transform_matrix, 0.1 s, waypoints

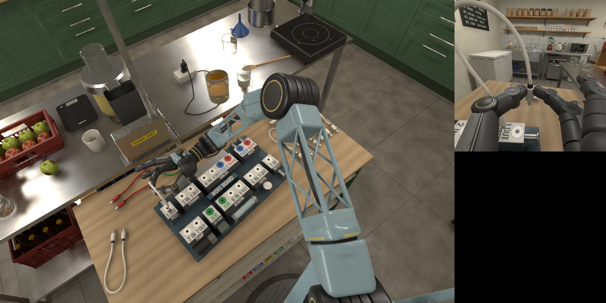R 737 13 183, 11 99 -6, 99 -11 0, 8, tips 0 -17 175, 30 95 176, 0 14 177, -30 95 176. Base. Camera 194 151 1087, 40 -38 -83, -76 -65 -7
matrix: 0.008 0.994 0.110 0.737 0.059 -0.110 0.992 0.013 0.998 -0.001 -0.059 0.183; gripper: 0.008; thumb: 0.000 -0.017 0.175; index: 0.030 0.095 0.176; middle: 0.000 0.014 0.177; ring: -0.030 0.095 0.176
base: 0.000 0.000 0.000

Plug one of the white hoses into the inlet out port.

matrix: 0.000 0.994 0.109 0.712 0.146 -0.108 0.983 0.018 0.989 0.016 -0.145 0.119; gripper: 0.000; thumb: 0.000 0.012 0.158; index: 0.030 0.094 0.176; middle: 0.000 -0.031 0.148; ring: -0.030 0.094 0.176
